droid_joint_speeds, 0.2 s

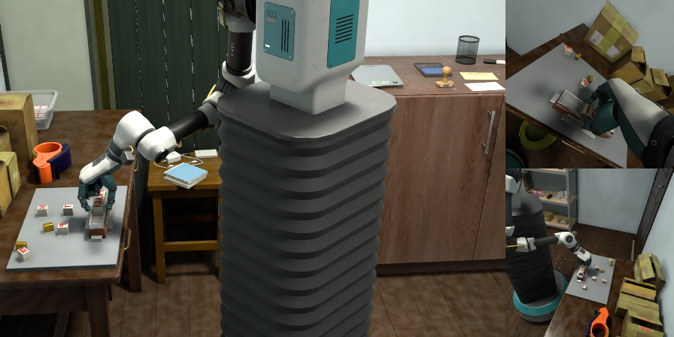R joints -23 19 109 -10 -59 51, 316 -371 820, 0 0 -100, 81 -59 0, 21, tips 15 22 124, 15 72 126, 6 44 69, -10 40 59, -22 40 53. Torso joints 449. Base. Camera 1103 974 1712, -62 -63 -46, -72 70 1

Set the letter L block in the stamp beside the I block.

[-0.01, 0.02, 0.05, 0.02, -0.04, 0.00, 0.78, 0.000, 0.000, 0.000, 0.000, 0.000, 0.000, 0.000, 0.003, 0.012, 0.000, 0.000, 0.000, 0.007, -0.010, 0.022, 0.000, 0.000, 0.000, 0.00]
